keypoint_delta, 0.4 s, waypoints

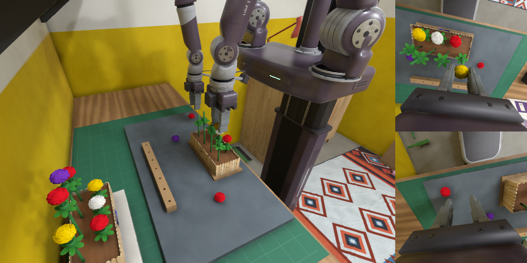R -12 445 871, 0 100 -2, 42 -1 -91, 41. L 68 346 538, 1 100 0, 42 0 -91, 32. Base. Camera 564, 0 57 82, 100 0 0

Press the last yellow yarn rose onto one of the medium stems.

R482546548497499504497501504 L499500500488501529514501471 B500500500
